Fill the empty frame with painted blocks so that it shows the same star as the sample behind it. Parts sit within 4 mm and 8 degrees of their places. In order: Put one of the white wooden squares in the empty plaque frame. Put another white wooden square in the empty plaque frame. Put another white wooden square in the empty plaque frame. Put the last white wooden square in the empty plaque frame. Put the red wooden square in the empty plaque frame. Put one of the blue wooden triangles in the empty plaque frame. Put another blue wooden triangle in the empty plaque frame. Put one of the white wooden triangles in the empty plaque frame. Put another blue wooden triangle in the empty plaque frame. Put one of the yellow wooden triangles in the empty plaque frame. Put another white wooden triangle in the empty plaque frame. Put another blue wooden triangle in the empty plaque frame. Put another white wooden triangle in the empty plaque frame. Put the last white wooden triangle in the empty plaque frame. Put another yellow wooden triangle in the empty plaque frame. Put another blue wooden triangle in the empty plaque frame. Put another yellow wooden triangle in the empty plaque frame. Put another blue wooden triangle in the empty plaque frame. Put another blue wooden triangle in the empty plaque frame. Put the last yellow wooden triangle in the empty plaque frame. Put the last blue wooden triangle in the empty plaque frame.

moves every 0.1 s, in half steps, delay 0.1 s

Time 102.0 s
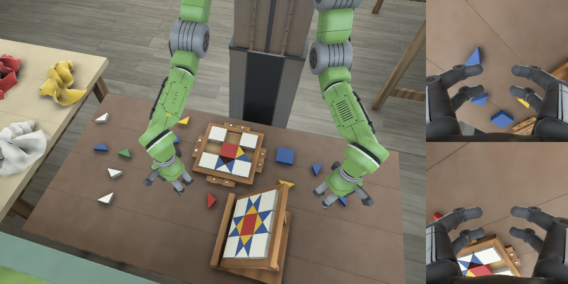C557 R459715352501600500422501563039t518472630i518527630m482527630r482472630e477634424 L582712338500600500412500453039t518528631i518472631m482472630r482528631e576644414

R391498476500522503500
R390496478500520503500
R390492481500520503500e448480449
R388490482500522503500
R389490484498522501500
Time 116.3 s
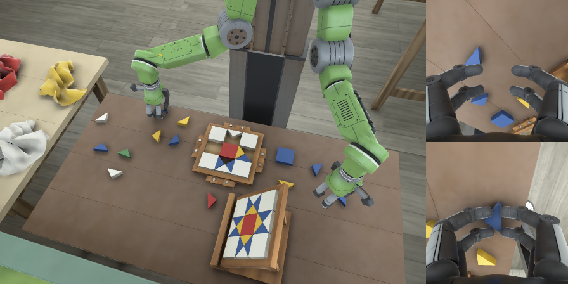C557 R437725432500600500518500598009t519487631i518512631m482512631r482488631e509637441 L582712338500600500412500453039t518528631i518472631m482472630r482528631e576643414

R498498501e498488501 Le500488500
R496482498500502500500r500509495e498490504
R487466492500504500500e499502506 Le500494500
R464458477500508500500
R438456459500514500500t500504497i500491495m500491495
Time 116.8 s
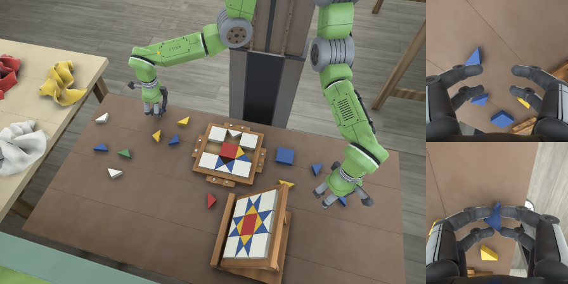C557 R436721431500600500520500598009t519486631i518511631m482512631r482488632e509636441 L582712338500600500412500453039t518528631i518472631m482472630r482528631e576641414

R422464443500518500500t500505497m500490495r500511494
R417472434500518500500
R422480423499516498500m500491495
R433488415499514498500i500490494m500490494r500512493
R458498405498514501500
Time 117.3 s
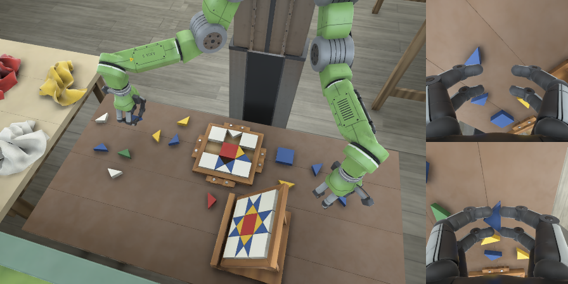C557 R415713413500600500535499594009t519487631i518511631m482511631r482488632e489640440 L582712338500600500412500453039t518528631i518472631m482472630r482528631e576641414

R484506396498514501500
R511512396498512501500
R533512399498510501500
R552508405497510500500
R565504413497510500500
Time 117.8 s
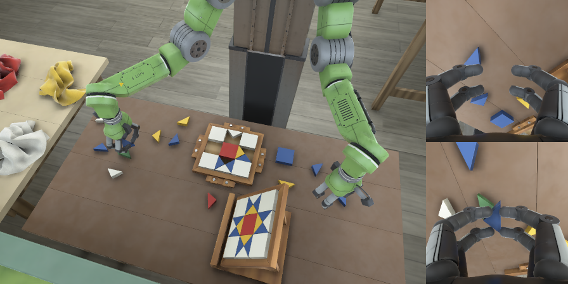C557 R415715386500600501545499589009t519486631i518511631m482511631r482488632e476643433 L582712338500600500412500453039t518528631i518472631m482472630r482528631e576641414

R574502419497508500500
R582500426497504500500
R587496432497504500500
R591496439
R598496448
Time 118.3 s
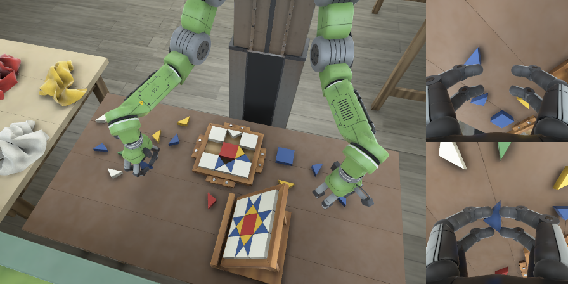C557 R436715365499600501551500586009t519486631i518511631m482511631r482488632e476644430 L582712338500600500412500453039t518528631i518472631m482472630r482528631e576641414

R602496460
R607496481499496498500
R610498504499494498500
R604500534499492498500
R596500557499492498500
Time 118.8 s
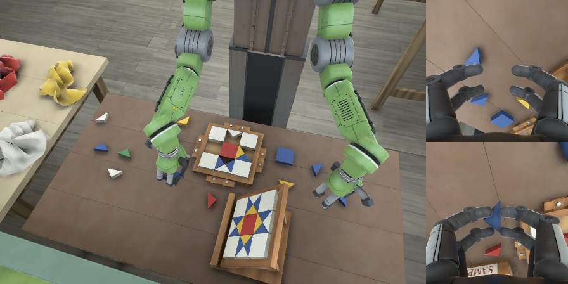C557 R463714358499600500548500588009t519486631i518511631m482511631r482488632e480645432 L582712337500600500412500453039t518528631i518472631m482472630r482528631e576641414

R584500575498490497500
R573502588499486496500
R564504595500484497500
R559504595502482499500
R549506588502482499500
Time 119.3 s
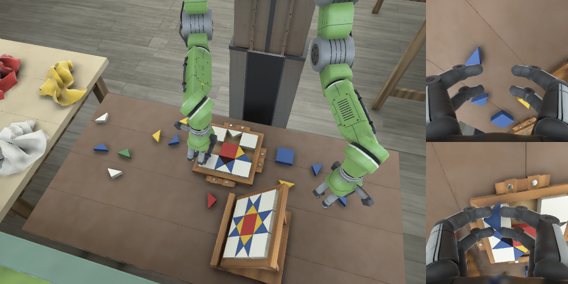C557 R484714379499600500538501592009t519486631i518511631m482511631r482488632e481643453 L582712338500600500412500453039t518528631i518472631m482472630r482528631e576641414

R540510575500484497500
R526514553500488497500
R515514534
R506508515500496500500
R502504506500498500500
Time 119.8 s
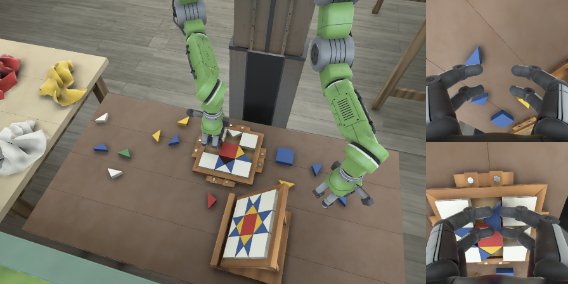C557 R492717393500600500528500596009t519486631i518511631m482511631r482488632e474640466 L582712338500600500412500453039t518528631i518472631m482472630r482528631e576641414

hold
hold
hold
R500504500
R500508500500502500500
R500510500
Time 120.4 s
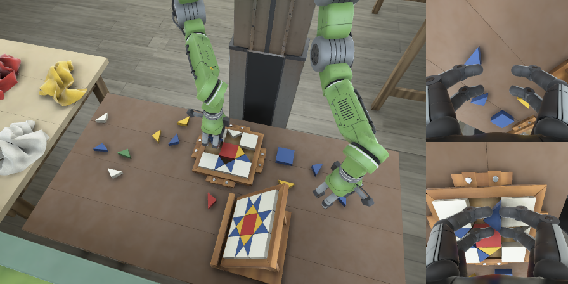C557 R492717393500600500528500596009t519486631i518511631m482511631r482488632e474640467 L582712338500600500412500453039t518528631i518472631m482472630r482528631e576641414

R500510500500502500500
R503510500500504500500
R503510500500506500500
R503508500
R500508500
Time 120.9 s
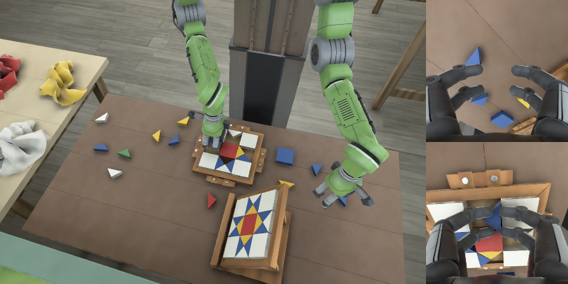C557 R492721393500600500531500595009t519486631i518511631m482511631r482488632e474641466 L582712338500600500412500453039t518528631i518472631m482472630r482528631e576641414

R500504503499496498500
R499500506499494498500
R499500506500496500500
hold
hold
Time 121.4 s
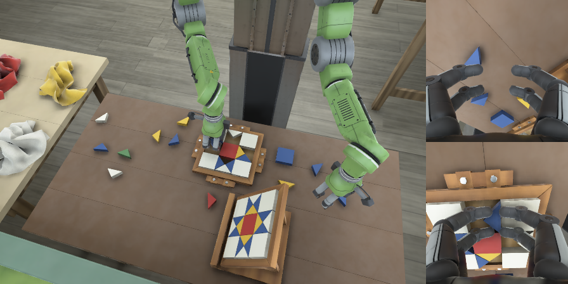C557 R492722394500600500529500596009t519486631i518511631m482511631r482488632e474641466 L582712338500600500412500453039t518528631i518472631m482472630r482528631e576641414

hold
Rt500503498i500495497m500495497r500506496
Rt500499500i500499500m500499500r500501500
R501502502i500501500m500501500r500499500
Rt500498500i500502500m500502500r500498500
Rt500497500i500503500m500503500r500497500
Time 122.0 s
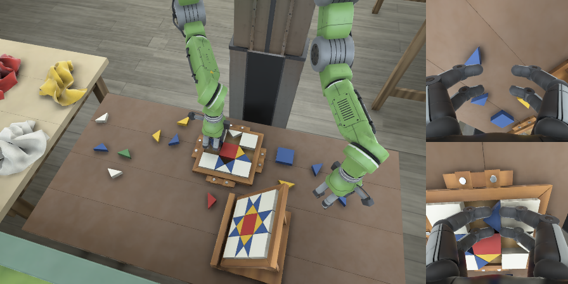C557 R492722394500600500529500596009t519486631i518511631m482511631r482487632e474641466 L582712338500600500412500453039t518528631i518472631m482472630r482528631e576641414

R499496498t500497500i500504500m500504500r500496500
R493486490t500492500i500509500m500509500r500491499
R483476480t499488500i500514500m500514500r500487499
R467470455500498500500t499491500
R452470434
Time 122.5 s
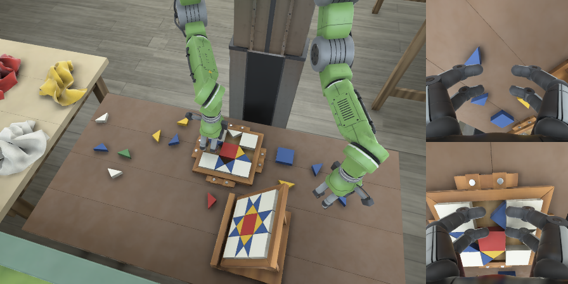C557 R490719391500600500529500596027t519477631i518520631m482520631r482479631e475641465 L582712338500600500412500453039t518528631i518472631m482472630r482528631e576641414

R440476420
R433484418501498502500
R428494421
R422502426
R416508435498498501500
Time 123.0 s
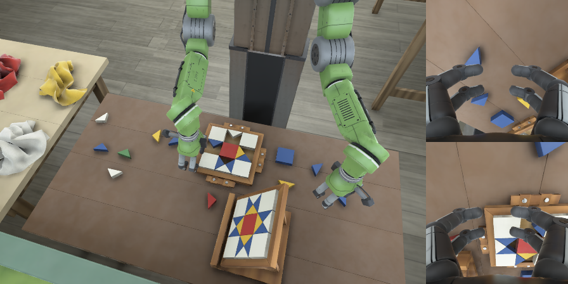C557 R473715370501600501527499596039t518472631i518527631m482528631r482472631e482644448 L582712338500600500412500453039t518528631i518472631m482472630r482528631e576641414

R411508446
R404504463
R398500478
R394496493
R394494503500498503500
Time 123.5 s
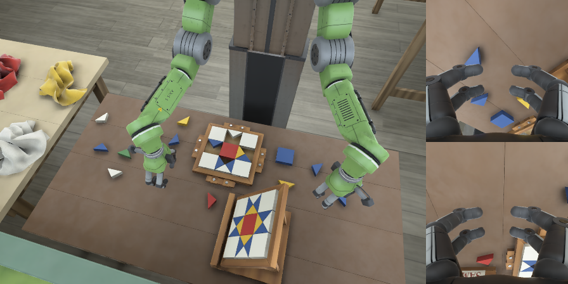C557 R447716359501600500526500597039t518472631i518527631m482528631r482472631e478645430 L582712337500600500412500453039t518528631i518472631m482472630r482528631e576641414

R395492512
R394490518
R394490520
R398492520500498503500
R410498519
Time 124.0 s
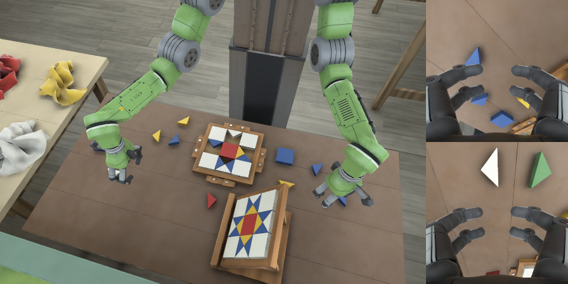C557 R421714362501600500525500597039t518472631i518527631m482528631r482472631e468643422 L582712338500600500412500453039t518528631i518472631m482472630r482528631e576641414

R423502516
R448506513
R471510508
R491508504
hold
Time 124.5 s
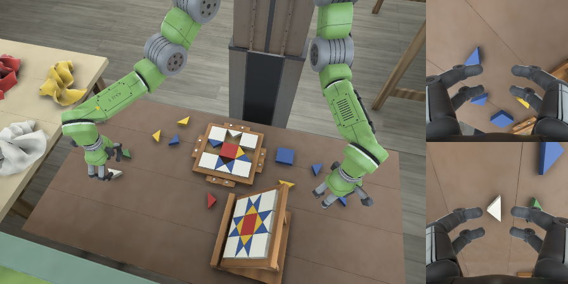C557 R403716365500600500524500597039t518472631i518527631m482528631r482472631e459641417 L582712338500600500412500453039t518528631i518472631m482472630r482528631e576641414

hold
R501498502
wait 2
R501496502
hold
R501498502
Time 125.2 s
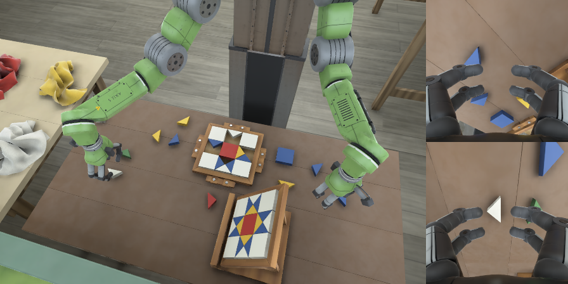C557 R403715365500600500524500597039t518472631i518527631m482528631r482472631e459641417 L582712338500600500412500453039t518528631i518472631m482472630r482528631e576641414

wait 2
R503514500t500507500i500495500m500495500r500505500
R503530500
R502540503i500495500m500495500r500505500
R501538502i500495500m500495500r500505500
R501528502i500495500m500495500r500505500
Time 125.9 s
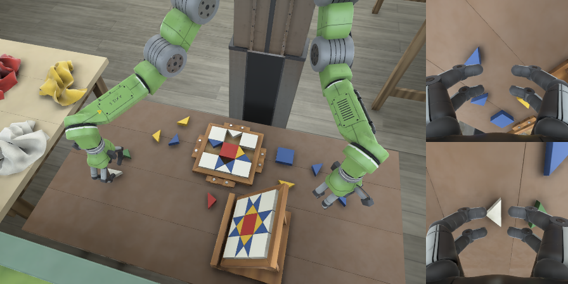C557 R403721365500600500524500597028t518479631i518523631m482523631r482476631e459642417 L582712338500600500412500453039t518528631i518472631m482472630r482528631e576641414

R500512500t500501500i500495500m500495500r500505500
Rt500502500i500495500m500495500r500505500
R502500503500500500500t500503500i500495500m500495500r500505500
Rt500504500i500495500m500495500r500505500
R501498502t500504500i500495500m500495500r500505500
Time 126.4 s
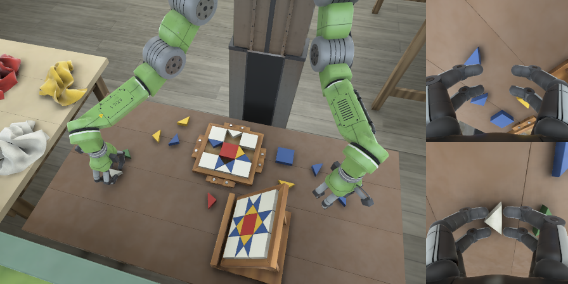C557 R403725365500600500524500597020t518481631i518517631m482517631r482483631e458643416 L582712338500600500412500453039t518528631i518472631m482472630r482528631e576641414

Rt500504500i500495500m500495500r500505500
Rt500504500i500495500m500495500r500505500
Rt500504500i500499500m500499500r500501500
Rt500502500i500500499m500500499r500501499
Rt500502498i500495497m500495497r500505497
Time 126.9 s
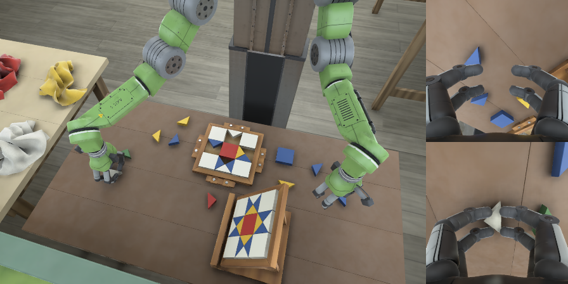C557 R403725365500600500524500597009t518487632i518512632m482512632r482487632e458642416 L582712338500600500412500453039t518528631i518472631m482472630r482528631e576641414

Rt500503497i500491495m500491495r500508495
R503496500
R506480501500502500500r500509495
R514462499500508500500t500504497i500492496m500492496
R542454497500520500500
R574458493500530500500t500505497r500510495
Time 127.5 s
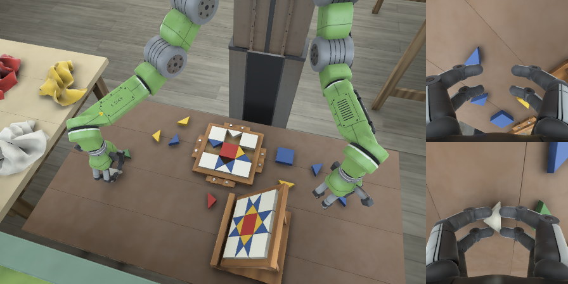C557 R405721365500600500527500596009t518486631i518511631m482511631r482487632e460642417 L582712337500600500412500453039t518528631i518472631m482472630r482528631e576641414

R595466491500536500500t500505496i500491495m500491495r500511494
R602474490500538500500t500506496i500490494m500490494r500512493
R605482491500540497500
R606488492500540497500
R606492497499540498500
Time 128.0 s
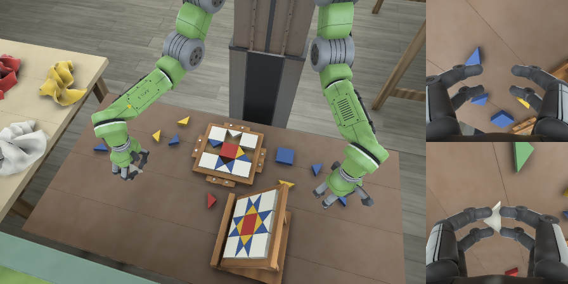C557 R428713362499600500555500583009t518486631i518511631m482512631r482487632e473644425 L582712338500600500412500453039t518528631i518472631m482472630r482528631e576641414

R607496501499540498500
R607500504500538497500
R607502508500538497500
R607504511499540498500
R606504517499540498500
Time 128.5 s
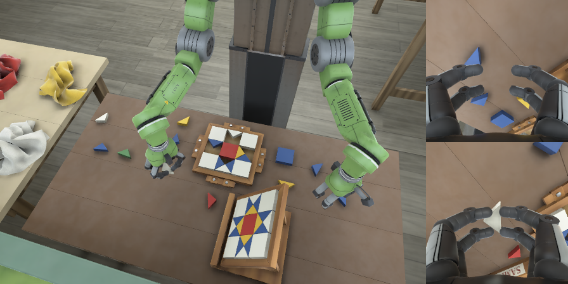C557 R456712362499600500581501559009t518486631i518511631m482511631r482487632e480646435 L582712338500600500412500453039t518528631i518472631m482472630r482528631e576641414

R604506521500540497500
R604504524500540497500
R603504526499540498500
R603504529499538498500
R602504532500538497500
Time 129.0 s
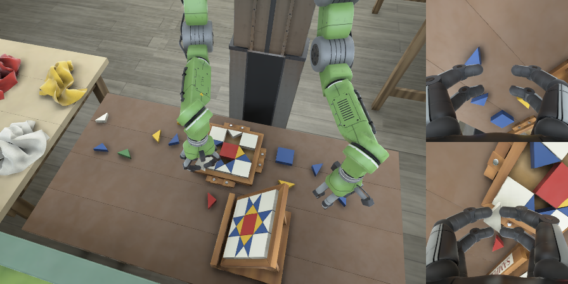C557 R484713367499600500597501526009t518486631i518511631m482511631r482487632e481647444 L582712338500600500412500453039t518528631i518472631m482472630r482528631e576641414

R604502531500540497500
R604502531500540497500
R602504532500538497500
R593508529499536496500
R578510525499530496500
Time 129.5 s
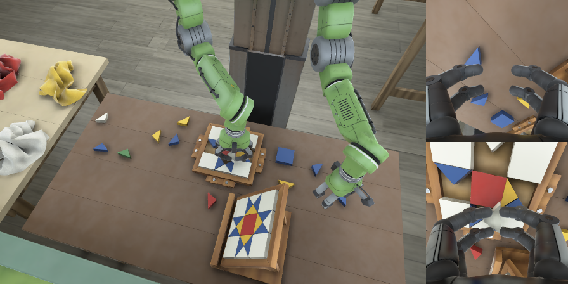C557 R511714375498600500600502490009t518486631i518511631m482511631r482487632e478649444 L582712338500600500412500453039t518528631i518472631m482472630r482528631e576641414

R553514516500520497500
R531516512500512497500
R514510505500506497500t500505496i500491496m500491495r500511494
Rt500505497i500492497m500492496r500510495
Rt500504497i500493497m500493496r500509495
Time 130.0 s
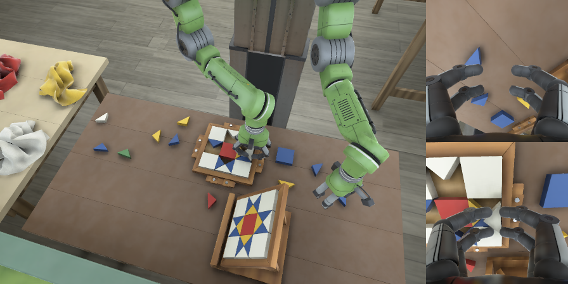C557 R523717379500600500596500474009t518486631i518511631m482511631r482487632e478650441 L582712338500600500412500453039t518528631i518472631m482472630r482528631e576641414

hold
R501500502
R504504502500502500500
R506508501
R503508500500502500500
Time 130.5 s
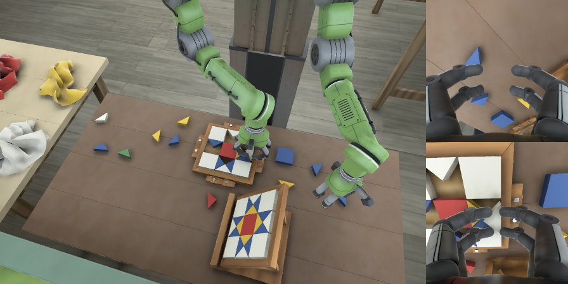C557 R523717379500600500596500473009t518486631i518511631m482512631r482487631e478650441 L582712338500600500412500453039t518528631i518472631m482472630r482528631e576641414

R500508500t500505497i500492496m500492496r500510495
R497510502
R495510504i500491495m500491495
R495510504r500511494
R500508503
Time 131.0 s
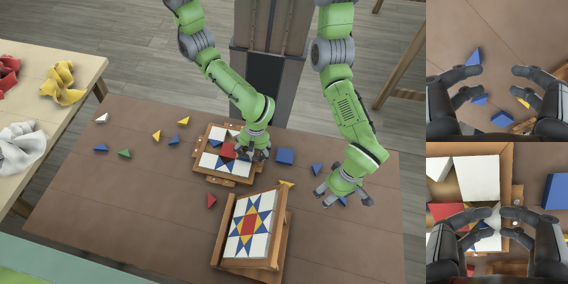C557 R524720379500600500596500472009t518486631i518511631m482511631r482487632e478650441 L582712338500600500412500453039t518528631i518472631m482472630r482528631e576641414

R503506500
R503502498
hold
hold
R501500502t500504497i500492496m500492496r500509495 L513490498500506500500
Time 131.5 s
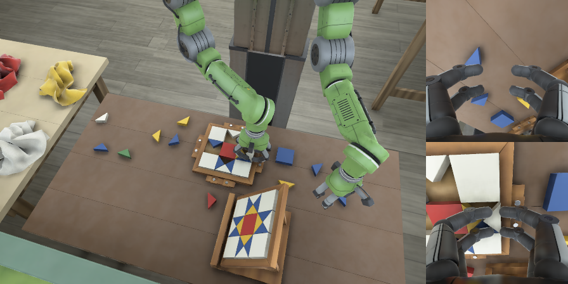C557 R524721379500600500596500472009t518486631i518511631m482512631r482487632e479651440 L582712338500600500412500453039t518528631i518472631m482472630r482528631e576641414

Rt500502499i500497498m500497498r500504498 L531482495500512500500
Rt500499500i500501500m500501500r500499500 L557480486500520500500
L575482480500526500500
Rt500498500i500502500m500502500r500498500 L587482477500530500500
R499498498t500496500i500506500m500506500r500496500 L587482477499530498500
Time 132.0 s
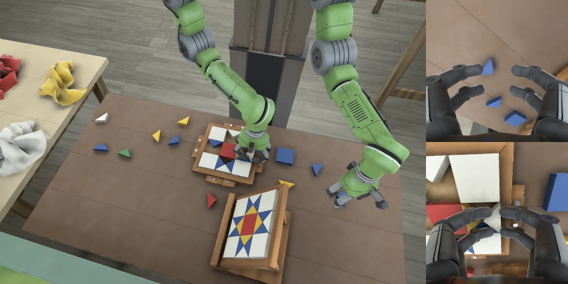C557 R524722379500600500596500472010t518486631i518511631m482512631r482487631e479651440 L593709335499600500406499466039t518528631i518472631m482472630r482528631e576640409

R488488497500502500500t500491501i500511500m500511500r500491500 L575486480499528498500
R471476494500506500500t500487501i500515499m500514499r500487499 L558490485500522497500
R442468488500510500500 L534502493500514497500
R414470481498512501500t500495500 L515512497499508498500
R398474475498514501500m500503500 L504510502
